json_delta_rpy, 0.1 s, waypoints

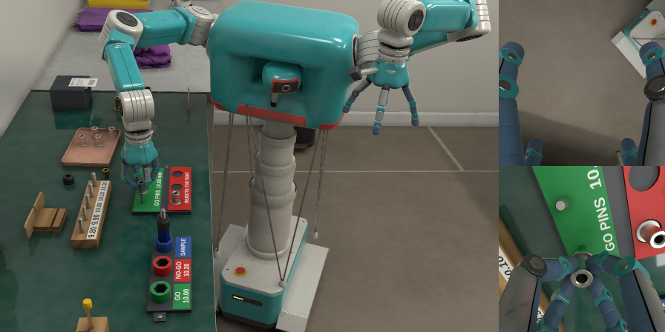R 584 -198 69, 0 0 -100, 63 78 0, 14, tips 0 -14 122, 14 0 122, 0 13 122, -13 0 122. L 479 328 321, 0 0 -100, 0 -100 0, 126, tips 0 73 123, 73 0 123, 0 -73 123, -73 0 123. Base. Camera 1538 348 820, -81 -23 -54, -31 95 5

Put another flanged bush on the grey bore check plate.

{"right": {"position": {"x": 0.1, "y": -0.2, "z": 1.1}, "rotation": {"roll": -0.2, "pitch": -0.1, "yaw": 0.6}, "grip": 0.00, "thumb": {"thumb_x": 0.0, "thumb_y": 14.2, "thumb_z": -8.6}, "index": {"index_x": -22.9, "index_y": -1.0, "index_z": -14.9}, "middle": {"middle_x": 1.0, "middle_y": -21.0, "middle_z": -13.0}, "ring": {"ring_x": 22.0, "ring_y": -1.0, "ring_z": -14.0}}, "left": {"position": {"x": -0.1, "y": -0.6, "z": 0.5}, "rotation": {"roll": 0.0, "pitch": -0.1, "yaw": 0.0}}}
